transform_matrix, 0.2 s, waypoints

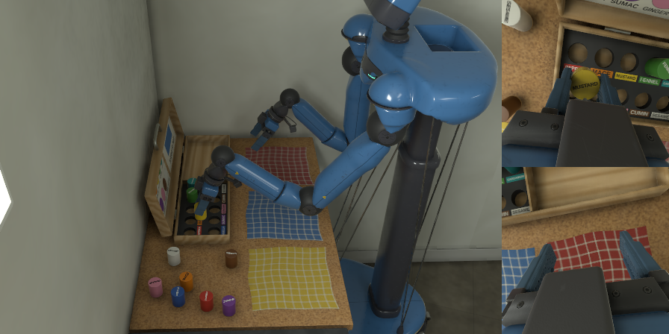R 436 -251 959, 57 0 -82, 0 -100 0, 94. L 637 123 941, 37 0 -93, 0 -100 0, 39. Base. Camera 513 1513 2154, -3 -80 -60, -100 3 1
right matrix: 0.822 0.001 0.570 0.436 0.001 -1.000 0.001 -0.251 0.570 0.000 -0.822 0.959; gripper: 0.094
left matrix: 0.928 -0.004 0.373 0.637 -0.004 -1.000 0.000 0.123 0.373 -0.002 -0.928 0.941; gripper: 0.039
base: 0.000 0.000 0.000

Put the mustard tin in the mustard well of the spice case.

left matrix: 0.927 -0.004 0.376 0.653 -0.003 -1.000 -0.003 0.081 0.376 0.002 -0.927 0.942; gripper: 0.034
